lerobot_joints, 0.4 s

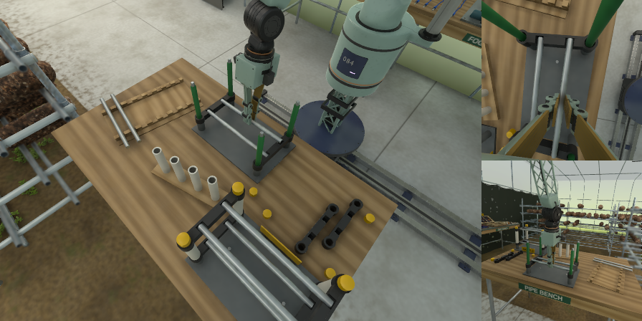R joints 8 42 114 11 17 -108, 770 -88 90, 14 4 -99, -99 1 -14, 14. Torso joints 150. Camera 1248 312 777, -39 -36 -85, -69 72 1
{"j1.pos": 8.2, "j2.pos": 41.5, "j3.pos": 114.1, "j4.pos": 11.0, "j5.pos": 16.9, "j6.pos": -108.0, "grip.pos": 8, "t1.pos": 150.2}

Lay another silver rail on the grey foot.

{"j1.pos": 7.1, "j2.pos": 42.0, "j3.pos": 114.4, "j4.pos": 3.6, "j5.pos": 15.6, "j6.pos": -100.1, "grip.pos": 0, "t1.pos": 150.2}
